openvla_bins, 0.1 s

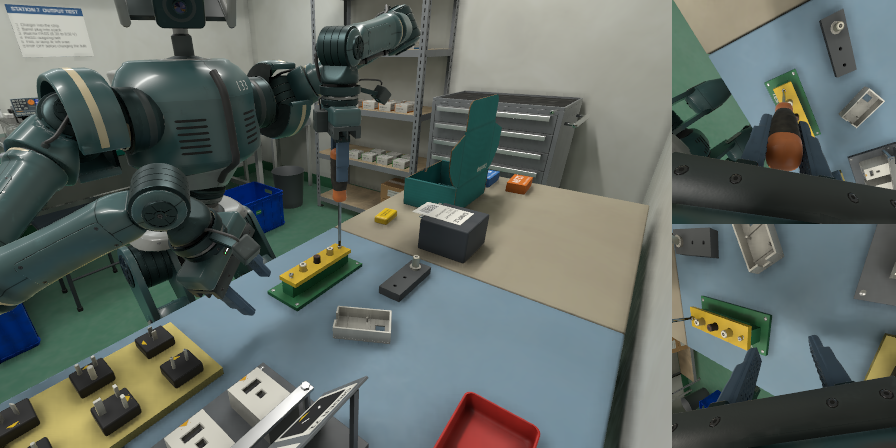R -126 99 558, 35 62 70, -25 78 -57, 56. L 7 -97 678, 0 90 44, 22 43 -88, 29. Base. Camera 413, -1 -90 -43

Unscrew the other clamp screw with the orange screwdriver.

128 128 128 128 128 128 129 128 125 126 127 132 130 0 128 128 128
